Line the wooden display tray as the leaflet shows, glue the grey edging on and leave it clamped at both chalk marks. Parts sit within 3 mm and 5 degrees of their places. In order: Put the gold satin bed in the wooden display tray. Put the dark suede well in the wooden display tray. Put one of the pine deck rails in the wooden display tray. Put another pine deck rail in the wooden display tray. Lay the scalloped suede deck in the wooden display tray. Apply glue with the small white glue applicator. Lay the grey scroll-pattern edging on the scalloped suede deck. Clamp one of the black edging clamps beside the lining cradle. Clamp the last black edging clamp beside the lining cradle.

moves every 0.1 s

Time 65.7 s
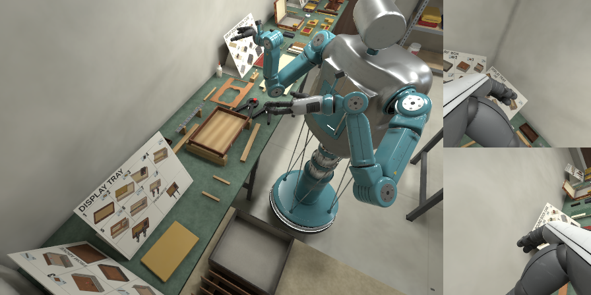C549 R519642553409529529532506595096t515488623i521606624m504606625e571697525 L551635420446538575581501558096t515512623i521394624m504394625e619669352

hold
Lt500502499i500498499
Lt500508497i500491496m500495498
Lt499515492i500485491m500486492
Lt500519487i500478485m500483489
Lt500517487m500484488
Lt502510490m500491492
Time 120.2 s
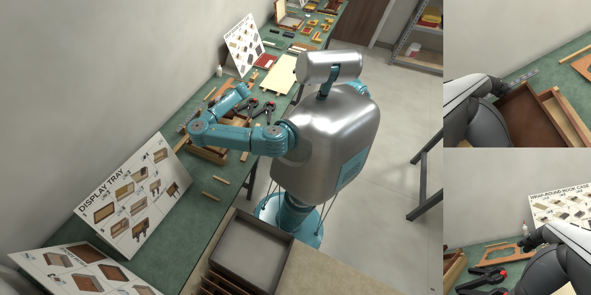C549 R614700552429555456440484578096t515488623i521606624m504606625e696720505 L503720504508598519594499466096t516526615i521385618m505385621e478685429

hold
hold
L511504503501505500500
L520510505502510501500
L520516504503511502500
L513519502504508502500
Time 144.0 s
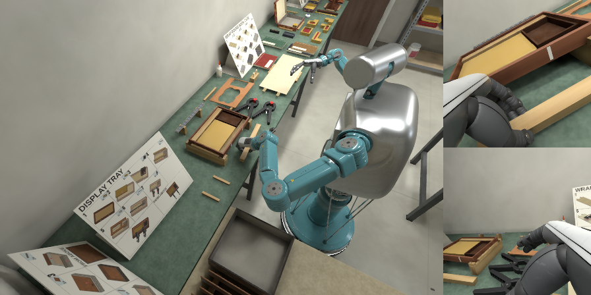C549 R613700551453555431413484546096t515488623i521606624m504606625e707720543 L533745457510597524593500462020t515472624i523437626m507436625e549695363

L499474500e496486499
L500465500e495483500
L500458500e494480501
L498453500
L496451500499501500500
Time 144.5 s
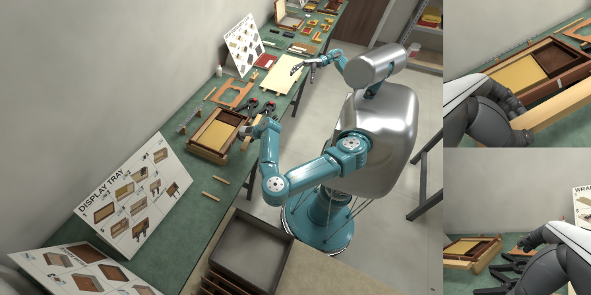C549 R613700551453555431413484546096t515488623i521606624m504606625e707720543 L532724457510597524593500462020t515472624i523437626m507436625e546686363

L489454500498502501500
L480461501498502501500
L467474504496504502500
L457487506495506502500
L455501505494506503500e495495513
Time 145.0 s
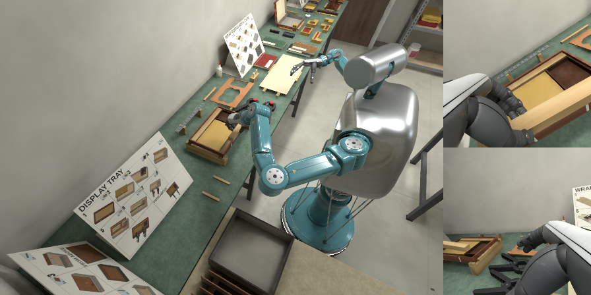C549 R613700551453555431413484547096t515488623i521606624m504606625e707720543 L516709459509598516589499455020t515472624i523437626m507436625e543679368

L460511502494505504500e497498510
L475516500496503503500
L491517500
L499512500500501501500
hold
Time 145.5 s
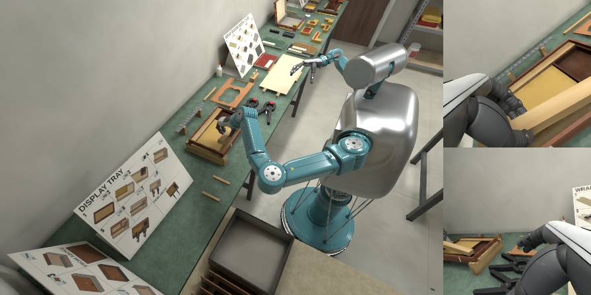C549 R613700551453555431413484546096t515488623i521606624m504606625e707720543 L507716459506599511587500451020t515472624i523437626m507436625e543680371

hold
L499505499503499498500
L498510499505498496500
L498513499505498495500
L499513500504499496500t504471489i498515495
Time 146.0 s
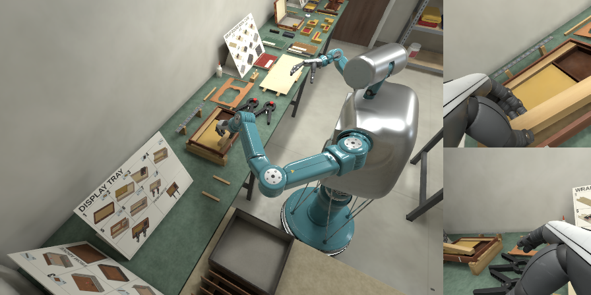C549 R613700551453555431413484546096t515488623i521606624m504606625e707720543 L507720458511598517588498453020t515472624i523437626m507436625e543682369

L501511500503499498500
L501509499
L501508499
L501508500
L501509500
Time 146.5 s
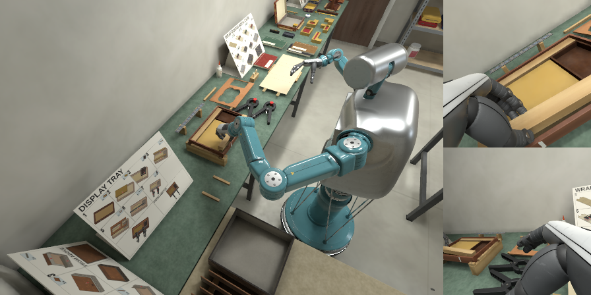C549 R613700551453555431413484546096t515488623i521606624m504606625e707720543 L507725458511598519589498454020t516471624i524437626m507436625e544684368

L501510500
L501509501
L501507502
L501504502
L501501501
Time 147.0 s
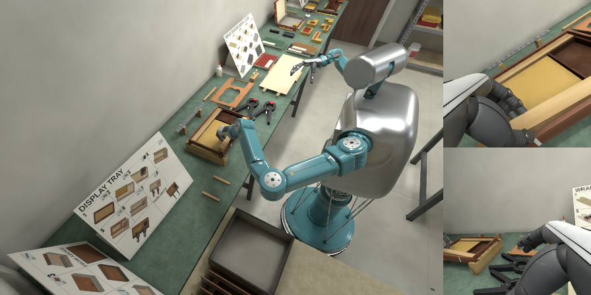C549 R613700551453555431413484546096t515488623i521606624m504606625e707720543 L508729459511598519589498454020t515471624i524437626m507436625e545686368

L501501501
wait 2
Lt502485496i499508498m499506498
Lt501500500i500501500m500501500
Lt500501500i500499500m500499500
Lt500502500i500499500m500499500
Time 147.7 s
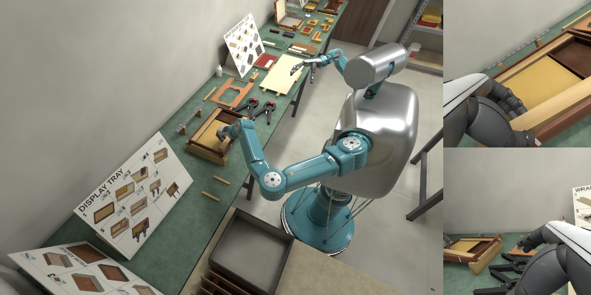C549 R613700551453555431413484546096t515488623i521606624m504606625e707720543 L508729459512598518589498454024t515474625i524435626m507435625e544686368

Lt500501500i500498500m500498500
Lt500502500i500497500m500498500
Lt500507499i500492499m500493499
Lt500505500i500493499m500494500
Li500496499
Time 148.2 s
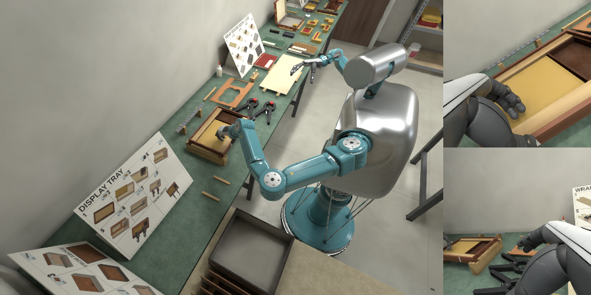C549 R613700551453555431413484546096t515488623i521606624m504606625e707720543 L508729459512598519588498453036t515479624i524428625m507428625e544686368

hold
Lm499500500
hold
hold
hold
Ri501500500
Ri502500500m501500500
Rm502500500
Ri502500500m502500500
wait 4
L500492500
L500482500
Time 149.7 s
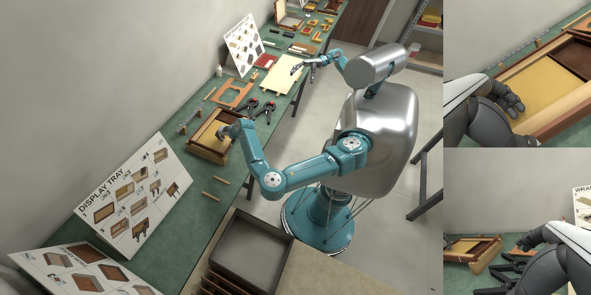C549 R613700551453555431413484546096t515488623i524605624m506606625e707720543 L508728459512598519589498453037t515479625i524428625m506428625e544686368

L501469498502499500500
L503458495505499499500e500483490
L508453488509498497500
L513452482512496496500
L513451477514495495500
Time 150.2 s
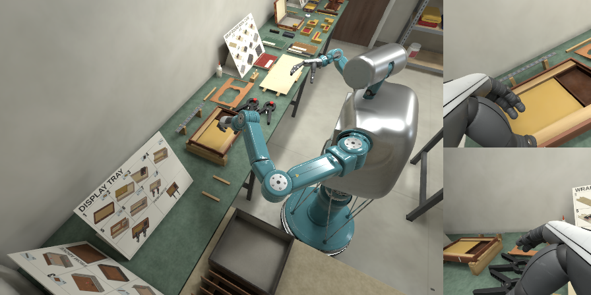C549 R613700551453555431413484546096t515488623i524605624m506606625e707720543 L511706455514594531590501457037t515479625i524428625m506428625e546679360

L510451476516495495500
L507451476516495495500
L506452475516495495500
L506454473516496495500
L506458473515496495500
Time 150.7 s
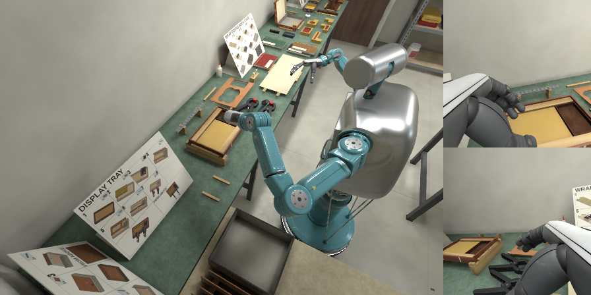C549 R613700551453555431413484546096t515488623i524605624m506606625e707720543 L516680443517580558594505466037t515479625i524428625m506428625e556673344

L505468479513496496500
L503480487510497497500
L501492494505499498500
L500498498
hold
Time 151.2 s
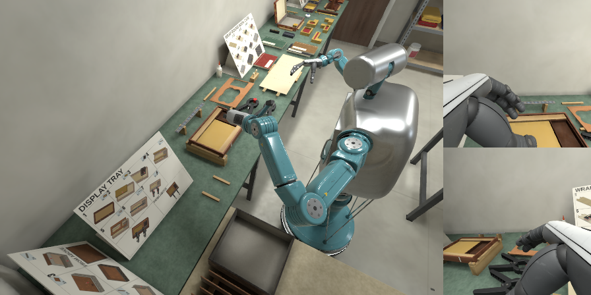C549 R613700551453555431413484546096t515488623i524605624m506606625e707720543 L518670437517570570596505471037t515479625i524428625m506428625e562671337

hold
hold
R500499500 L500499500e495513506
Le491524511
Le492523511
hold
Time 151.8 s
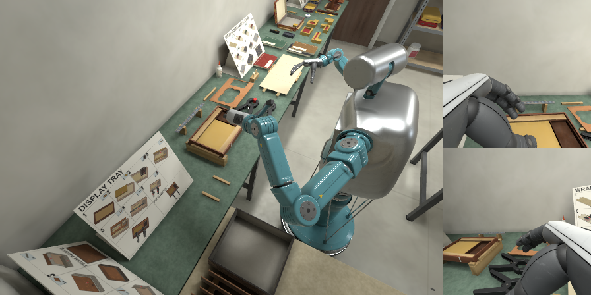C549 R613700551453555431413484546096t515488623i524605624m506606625e707720543 L518670437517570570596505471037t515479625i524428625m506428625e559678340

hold
hold
B501498502
B505491509
B510481520
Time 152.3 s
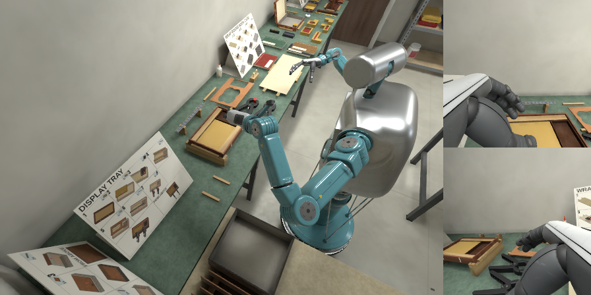C549 R611700553454555430412484545096t515488623i524605624m506606625e706720545 L518669436516570570596505473037t515479625i524428625m506428625e560678341

B516470531
B521460541
B526453548
B529448553
B530445557
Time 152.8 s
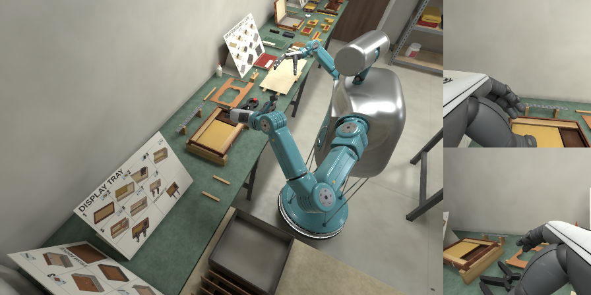C549 R590700570467555423406484529096t515488623i524605624m506606625e687720576 L518670439503570572599505490037t515479625i524428625m506428625e575678351

B530445558
B530447556
B528450552
B525455547
B520462540
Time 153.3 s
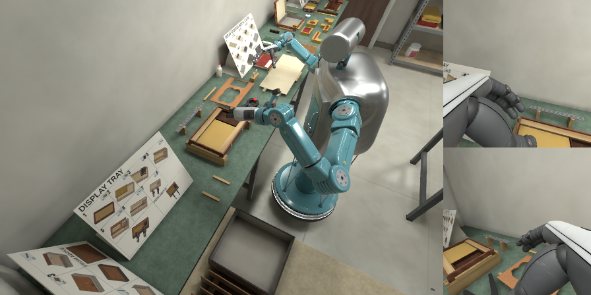C549 R562700584484555418402484509096t515488623i524605624m506606625e655720610 L518669442489570571599505510037t515479625i524428625m506428625e593678367

B515472530
B509482519
B504492508
hold
hold
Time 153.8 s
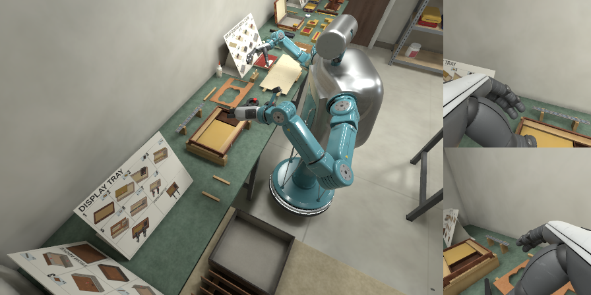C549 R556700586488555417401484504096t515488623i524605624m506606625e644720619 L519669442486570570599505515037t515479625i524428625m506428625e597678373

hold
hold
R498501501503497501500t500502501i500495501m500498500
R495503501506494502500t500507501i500489501m500492500
R490506502509490503500t500512501i500486501m500488500
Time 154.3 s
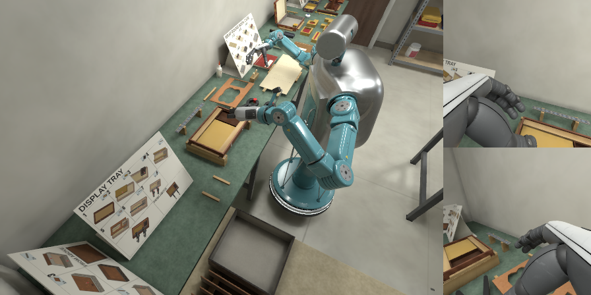C549 R554701586491559420402482498093t515491624i524597626m506602625e643718620 L519670442486570570599505515037t515479625i524428625m506428625e597678373

R485510503511488504500t500513501i500488500m500488500
R482512504512487505500t500510501i500489500m500488500
R482513504512487505500t500505499i500489500m500488500
R483512503512488504500t500503498i500496500m500488500
R483512503513488504500t500507499i500496500m500495500
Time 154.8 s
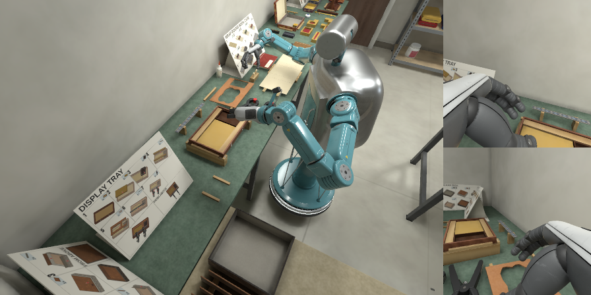C549 R546708589504575434407478470063t515505625i524582626m506583625e631711626 L519670442486570570599505515037t515479625i524428625m506428625e597678373

R484512503513488505500t500510500i500497500m500495500
R485511504512488505500i500494499m500496499
R486511503512487504500t500501500i500498500m500498500
R485511502513487504500t500500499i500499500
R485511502513488505500t501514498i499494499m500493499
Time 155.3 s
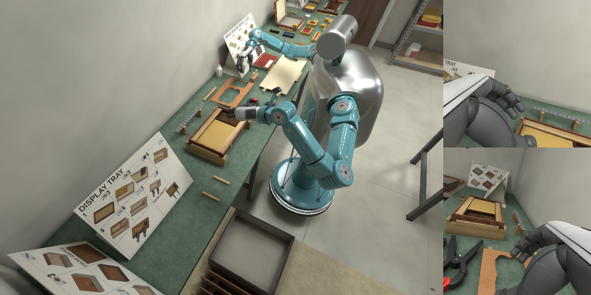C549 R538715591510589455420481444052t515512624i524578625m506580625e617706627 L519670442486570570599505515037t515479625i524428625m506428625e597678373

R485512503512488505500t500502500i500501500m501500500
R484512503512487504500i500502500m500501500
R484513502512487504500t499495501
R483514502512488505500
R483516502512488505500
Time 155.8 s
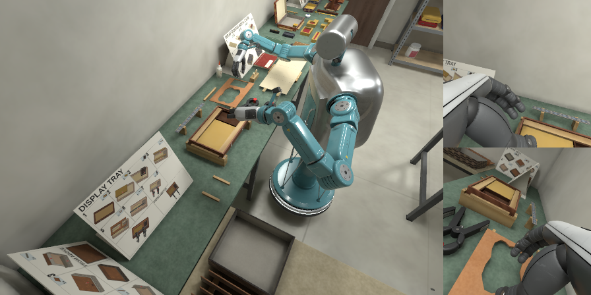C549 R529722593510597478437489423050t515514625i524579625m506579625e604704623 L519670442486570570599505515037t515479625i524428625m506428625e597678373

R483519502513487505500
R485522502512488504500
R490522501510490503500
R495519500507494503500
R499512500503497502500
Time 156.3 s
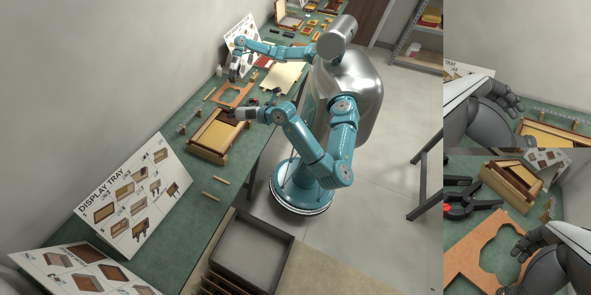C549 R523733594506600496451500413050t515514625i524579625m506579625e597705619 L519670442486570570599505515037t515479625i524428625m506428625e597678373

hold
hold
hold
R501509500
R503518500500501499500
R503522500
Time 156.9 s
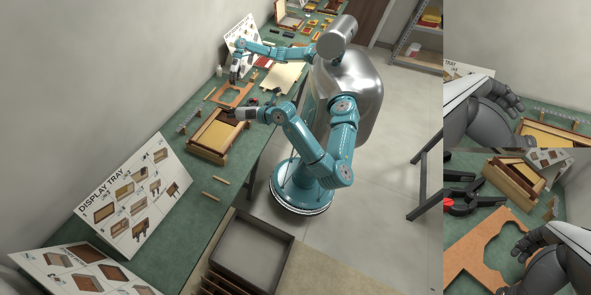C549 R524737594507600496451500413050t515514625i524579625m506579625e598706618 L519670442486570570599505515037t515479625i524428625m506428625e597678373

R502521500
R501520500
R501518500
R500515499
R500512499
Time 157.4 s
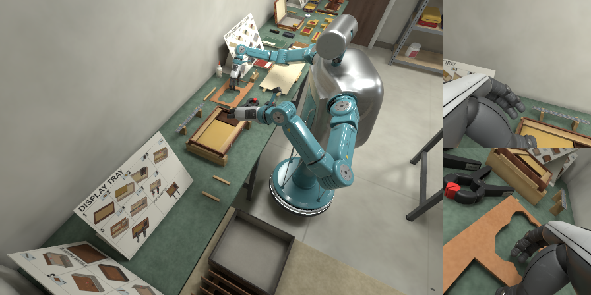C549 R525747594507600496451500413050t515514625i524579625m506579625e600710617 L519670442486570570599505515037t515479625i524428625m506428625e597678373

hold
R501502500
hold
hold
Rt500504500i500497500m500498500
Rt500506500i500495500m500495500
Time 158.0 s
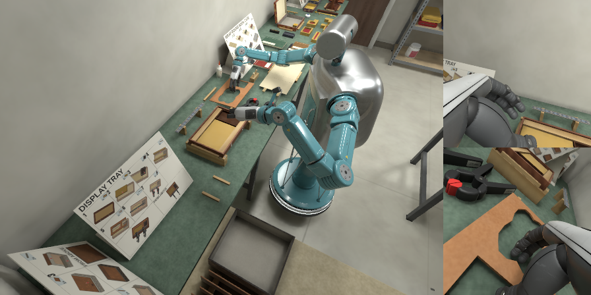C549 R525749594507600496451500413049t515515625i524579625m506579625e600711617 L519670442486570570599505515037t515479625i524428625m506428625e597678373

Rt500506500
Rt500505500i500495500m500496500
Rt500504500i500495500m500496500
Rt500504500m500496500
Rt500504500i500495500m500496500
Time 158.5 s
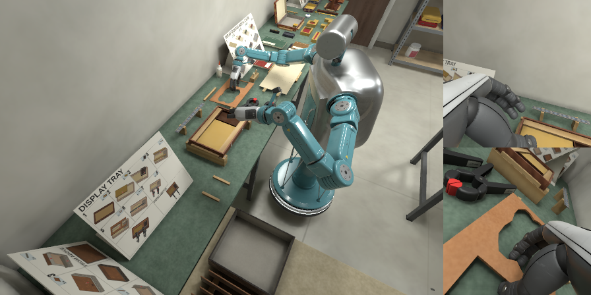C549 R525749594507600496451500413034t515523625i524571625m506572625e600711617 L519670442486570570599505515037t515479625i524428625m506428625e597678373

Rt500505500i500496500m500496500
Rt500505500i500495500m500496500
Rt500500499i500501500m500496500
Rt500504499i500498500m500499500
Rt501511498i499496499m500497499
Rt501516496i499493498m500495498
